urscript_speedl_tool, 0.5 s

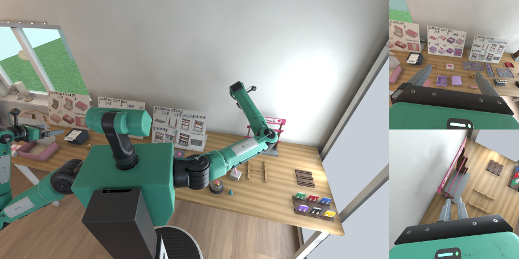R 350 758 1058, 50 86 5, 36 -15 -92, 15. L -714 608 726, 26 53 81, 95 0 -31, 110. Base. Camera 1096, -1 65 76, 100 2 0

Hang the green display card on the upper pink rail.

speedl(in_tool([-0.073, -0.018, 0.029, 0.28, -0.13, -0.47]), a=5) # right
rq_move(220) # right
speedl(in_tool([0.000, 0.000, 0.000, 0.00, 0.00, 0.00]), a=5) # left
rq_move(0) # left
set_base([0.000, 0.000, 0.000])
